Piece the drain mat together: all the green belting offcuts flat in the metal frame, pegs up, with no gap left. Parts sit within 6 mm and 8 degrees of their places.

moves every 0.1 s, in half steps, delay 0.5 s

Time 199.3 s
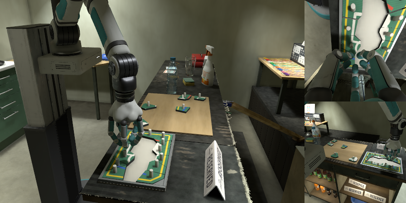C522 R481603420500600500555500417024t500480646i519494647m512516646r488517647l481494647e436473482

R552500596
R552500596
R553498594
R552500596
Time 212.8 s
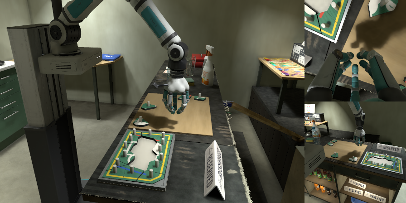C522 R528603485500600499559501580024t500480646i519494647m512516646r488516646l482494646e459471514

R551500597500488500500
R551500597501488498500
R551498597501490498500
R548498597503490500500
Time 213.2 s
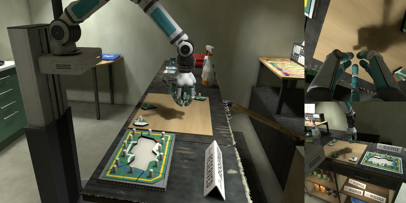C522 R539603507500600500552500585024t500480646i519494647m512516646r488516646l482494646e464474525

R548500597501488498500
R549500596501488498500
R549498593500490500500
R546498588500490500500
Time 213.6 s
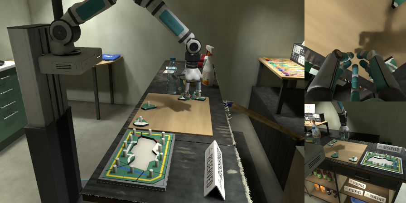C522 R550604529500600499545501589024t500480646i519494647m512516646r488516646l482494646e469480535

R536500574501492498500
R523500549501494498500
R510498525
R502496507
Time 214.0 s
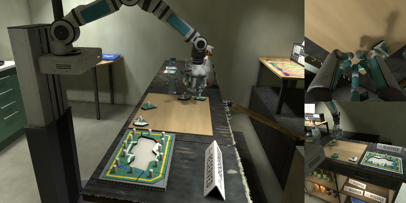C522 R561604550500600500537500593024t500480646i519494647m512516646r488516646l482494646e474490545

hold
hold
hold
hold
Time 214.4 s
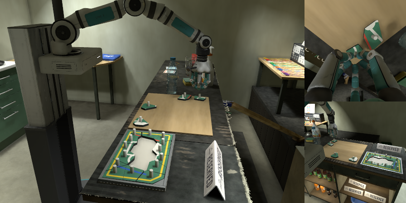C522 R568604565500600499532501595024t500480646i519494647m512516646r488516646l482494646e477498551

R497498497
R497498495
R497498492
hold
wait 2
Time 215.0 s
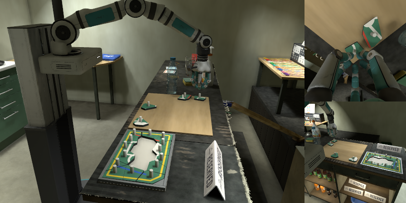C522 R569604565500600500532500595024t500480646i519494647m512516646r488516646l482494646e477498551

R497518500
R497540500t500501500i498501500m499499500r501499500l501500500
R498550499t500505500i495502500m498497500r503497500l504501500
R500544497
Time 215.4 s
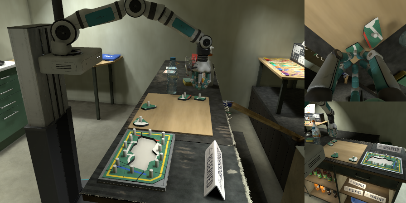C522 R569604564500600500532500595024t500480646i519494647m512516646r488516646l482494646e477498551

R497532497t500505500i495502500m497497500r503496500l504501500
R496518499t500505500i496501500m497497500r502496500l504501500
R496508499i497501500m497497500r502496500l504501500
Rt500502499i495501498m498497498r502497498l503501498
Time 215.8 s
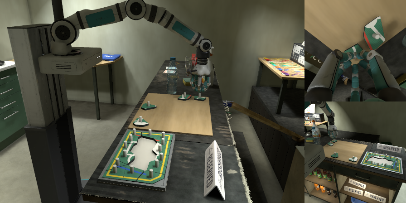C522 R569611565500600500532500595022t500482646i517495647m511515646r489515646l483494646e478503551

Rt500509494i485505490m492488491r509488491l514505491
Rt500515490i477507484m488482486r513482485l521507485
R498494499t500511493i483505489m491488491r510487490l515505490
R498482499t500512493i481506488m490486490r511485489l517506489
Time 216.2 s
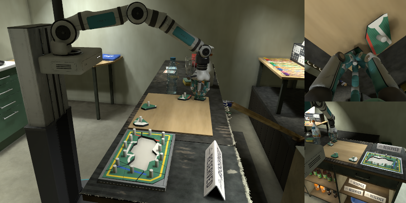C522 R569617565500600500532500595011t500488647i512496647m508512646r491512647l487496647e479506551

R497466497t500513492i481507487m489486489r512484488l518506488
R492448491500504500500i480507486r512484487
R487438478500510500500
R474442451500524500500i481506487m490486489r511484488
